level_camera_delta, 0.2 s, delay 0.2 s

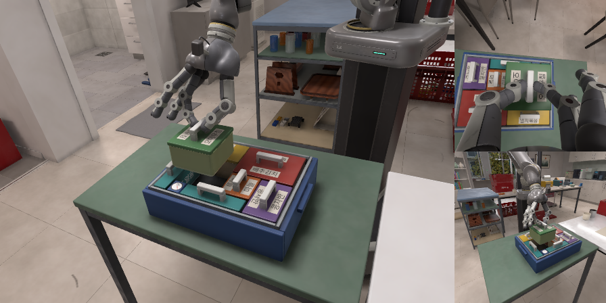R -88 324 607, -32 84 -43, -88 -10 46, 8, tips 0 -17 175, 30 96 176, 0 14 176, -30 94 176. Camera 1287, -5 56 83, 100 9 0

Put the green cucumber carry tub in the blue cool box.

R501513500499501499492t500518492i500500500m500474487r500500500
